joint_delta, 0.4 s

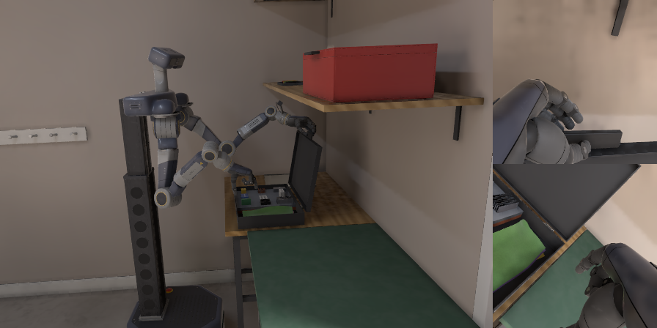R joints 83 12 -55 125 40 -91 -28, 410 -272 213, 16 6 -99, 94 30 17, 54, tips 15 -1 124, 15 94 125, 6 43 74, -10 40 66, -21 39 59. L joints -9 57 11 67 22 -60 24, 737 55 392, 34 -71 -61, -94 -24 -25, 23, tips 15 -28 125, 21 -66 125, 4 -66 126, -12 -67 122, -28 -68 109. Torso joints 664. Base. Camera 423 -1831 721, 0 97 -25, 100 -1 -4

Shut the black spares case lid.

R500500500500500500500501t500499500i500500500m500500500r500500500l500500500 L495485500527494489513477t502479493i500512497m500506497r500505500l500505500 B500500500
